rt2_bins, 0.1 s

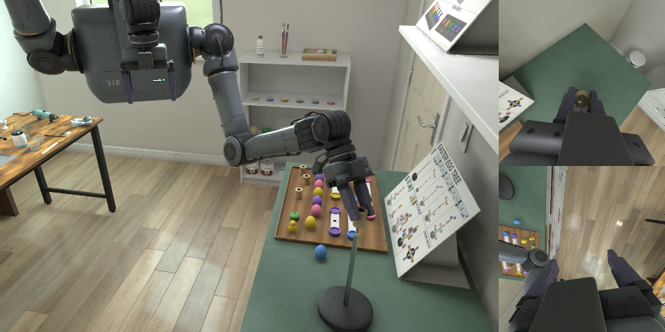R 316 55 522, 0 0 -100, 0 -100 0, 94. L 620 501 319, 62 17 -76, 26 -96 0, 27. Base. Camera 1252 144 816, -87 14 -48, 17 99 -1

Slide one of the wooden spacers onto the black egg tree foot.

0 128 128 128 128 128 128 0 128 128 123 128 128 128 220 128 128 128
